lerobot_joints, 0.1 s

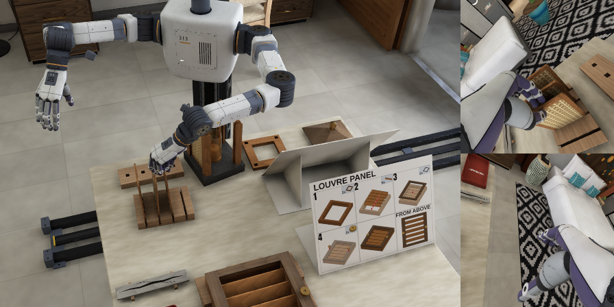R joints 106 42 -75 76 -105 86 -148, 668 -273 1132, 0 0 -100, 100 0 0, 96, tips 15 -12 123, 21 106 124, 4 106 125, -13 107 122, -28 104 102. L joints 95 25 -91 70 108 -56 -22, 661 31 958, 1 -4 -100, -45 89 -4, 11, tips 15 -34 125, 24 -60 125, 6 -60 125, -10 -40 66, -21 -39 59. Torso joints 602. Base. Camera 1735 462 2125, -71 -14 -69, -21 98 2
{"right_j1.pos": 105.8, "right_j2.pos": 42.3, "right_j3.pos": -75.4, "right_j4.pos": 75.7, "right_j5.pos": -105.0, "right_j6.pos": 86.2, "right_j7.pos": -148.1, "right_grip.pos": 100, "right_thumb_x.pos": 15.0, "right_thumb_y.pos": -12.1, "right_thumb_z.pos": 123.1, "right_index_x.pos": 21.1, "right_index_y.pos": 105.7, "right_index_z.pos": 124.2, "right_middle_x.pos": 4.0, "right_middle_y.pos": 106.3, "right_middle_z.pos": 125.3, "right_ring_x.pos": -12.5, "right_ring_y.pos": 106.7, "right_ring_z.pos": 121.6, "right_little_x.pos": -28.1, "right_little_y.pos": 104.4, "right_little_z.pos": 102.2, "left_j1.pos": 95.2, "left_j2.pos": 24.9, "left_j3.pos": -90.6, "left_j4.pos": 69.8, "left_j5.pos": 108.1, "left_j6.pos": -56.3, "left_j7.pos": -22.4, "left_grip.pos": 11, "left_thumb_x.pos": 15.3, "left_thumb_y.pos": -33.7, "left_thumb_z.pos": 124.5, "left_index_x.pos": 23.8, "left_index_y.pos": -59.6, "left_index_z.pos": 125.5, "left_middle_x.pos": 5.9, "left_middle_y.pos": -59.7, "left_middle_z.pos": 125.3, "left_ring_x.pos": -10.2, "left_ring_y.pos": -39.9, "left_ring_z.pos": 66.2, "left_little_x.pos": -21.1, "left_little_y.pos": -39.2, "left_little_z.pos": 59.4, "t1.pos": 601.6, "forward.pos": 0.0, "left.pos": 0.0, "turn_left.pos": 0.0}

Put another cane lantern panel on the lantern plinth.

{"right_j1.pos": 105.8, "right_j2.pos": 42.4, "right_j3.pos": -75.4, "right_j4.pos": 75.8, "right_j5.pos": -105.0, "right_j6.pos": 86.2, "right_j7.pos": -148.1, "right_grip.pos": 100, "right_thumb_x.pos": 14.9, "right_thumb_y.pos": -12.0, "right_thumb_z.pos": 123.1, "right_index_x.pos": 21.1, "right_index_y.pos": 105.6, "right_index_z.pos": 124.3, "right_middle_x.pos": 3.9, "right_middle_y.pos": 106.3, "right_middle_z.pos": 125.3, "right_ring_x.pos": -12.6, "right_ring_y.pos": 106.7, "right_ring_z.pos": 121.6, "right_little_x.pos": -28.2, "right_little_y.pos": 104.3, "right_little_z.pos": 102.2, "left_j1.pos": 94.0, "left_j2.pos": 25.0, "left_j3.pos": -91.0, "left_j4.pos": 70.3, "left_j5.pos": 107.0, "left_j6.pos": -55.3, "left_j7.pos": -22.4, "left_grip.pos": 3, "left_thumb_x.pos": 15.3, "left_thumb_y.pos": -38.6, "left_thumb_z.pos": 124.5, "left_index_x.pos": 23.7, "left_index_y.pos": -54.7, "left_index_z.pos": 125.4, "left_middle_x.pos": 5.9, "left_middle_y.pos": -54.9, "left_middle_z.pos": 125.3, "left_ring_x.pos": -10.2, "left_ring_y.pos": -39.8, "left_ring_z.pos": 66.2, "left_little_x.pos": -21.6, "left_little_y.pos": -39.5, "left_little_z.pos": 59.3, "t1.pos": 601.7, "forward.pos": 0.0, "left.pos": 0.0, "turn_left.pos": 0.0}
